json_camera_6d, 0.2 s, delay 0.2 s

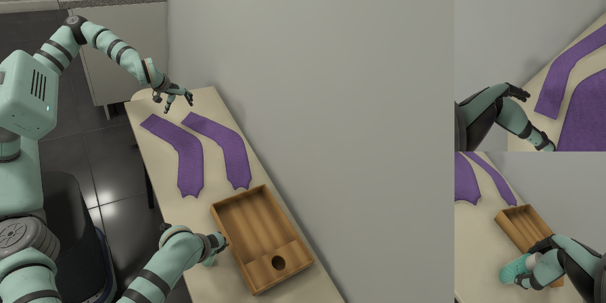R -46 266 810, -14 62 77, 84 -34 42, 31, tips 13 15 105, 19 59 106, 3 58 105. L -178 -163 1108, -8 63 77, -85 35 -38, 81, tips 13 10 103, 18 -89 104, 3 -90 105. Base. Camera 1690, 14 -61 -78
{"right": {"position": [-0.046, 0.266, 0.810], "rotation": [-0.521, -0.709, 0.475, 0.843, -0.339, 0.419], "gripper": 0.031, "thumb": [0.013, 0.015, 0.105], "index": [0.019, 0.059, 0.106], "middle": [0.003, 0.058, 0.105]}, "left": {"position": [-0.178, -0.163, 1.108], "rotation": [0.512, 0.694, -0.506, -0.855, 0.354, -0.380], "gripper": 0.081, "thumb": [0.013, 0.010, 0.103], "index": [0.018, -0.089, 0.104], "middle": [0.003, -0.090, 0.105]}, "base": [0.000, 0.000, 0.000]}

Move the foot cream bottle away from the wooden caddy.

{"right": {"position": [-0.046, 0.267, 0.810], "rotation": [-0.521, -0.709, 0.475, 0.842, -0.339, 0.419], "gripper": 0.016, "thumb": [0.015, 0.037, 0.100], "index": [0.017, 0.045, 0.101], "middle": [0.003, 0.051, 0.103]}, "left": {"position": [-0.174, -0.167, 1.111], "rotation": [0.510, 0.715, -0.479, -0.857, 0.374, -0.354], "gripper": 0.081, "thumb": [0.013, 0.010, 0.103], "index": [0.018, -0.089, 0.104], "middle": [0.003, -0.090, 0.105]}, "base": [0.000, 0.000, 0.001]}
